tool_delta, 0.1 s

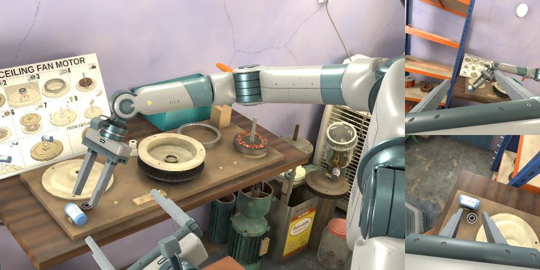R -219 858 1171, -32 87 -39, -77 0 64, 54. L -75 613 773, -54 8 84, 74 -43 51, 128. Base. Camera 920, 5 48 87, 100 -10 0

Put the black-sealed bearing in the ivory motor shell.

R499501501500500499500 L500500500500500500500 B500500500
